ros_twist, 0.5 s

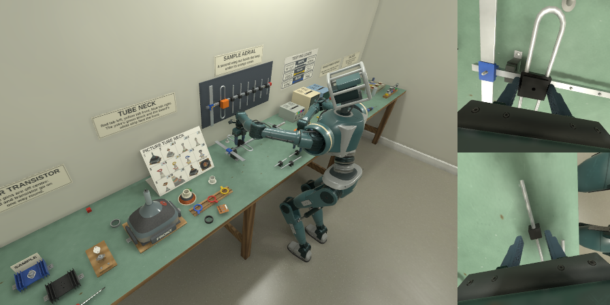R 283 -45 52, 0 0 -100, -100 3 0, 44. L 565 275 115, 1 0 -100, -2 -100 0, 55. Base. Camera -446 1325 1113, 58 -55 -60, -68 -74 1

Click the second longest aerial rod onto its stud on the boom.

right_twist: {linear: {x: 0.000, y: 0.000, z: 0.000}, angular: {x: 0.00, y: 0.00, z: 0.00}}
right_gripper: {position: 0.044}
left_twist: {linear: {x: 0.001, y: 0.000, z: -0.022}, angular: {x: 0.00, y: 0.00, z: 0.00}}
left_gripper: {position: 0.046}
cmd_vel: {linear: {x: 0.000, y: 0.000}, angular: {z: 0.000}}
